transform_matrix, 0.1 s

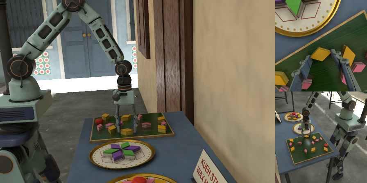R 473 -13 41, 0 -1 -100, -97 23 0, 61. Base. Camera 489 -1303 524, 3 97 -24, 100 -5 -5
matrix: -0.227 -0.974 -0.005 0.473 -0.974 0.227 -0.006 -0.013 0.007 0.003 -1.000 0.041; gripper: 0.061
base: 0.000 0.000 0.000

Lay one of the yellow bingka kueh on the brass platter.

matrix: -0.227 -0.974 -0.006 0.473 -0.974 0.227 -0.006 -0.013 0.007 0.004 -1.000 0.047
